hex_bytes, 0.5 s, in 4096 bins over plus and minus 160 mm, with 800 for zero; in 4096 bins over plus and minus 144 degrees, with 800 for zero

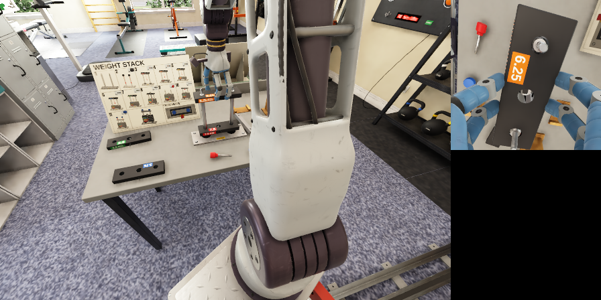R -31 314 608, -1 100 1, -50 -1 86, 53, tips 19 -30 146, 18 40 147, -18 30 146, -18 -40 147. Base. Head -41 46. Camera 1329, 0 72 69, 100 0 0

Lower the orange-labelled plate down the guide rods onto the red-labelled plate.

7FA7ECC2B7FC7FD800B1A800800800800800800800800800800800800800800800800800
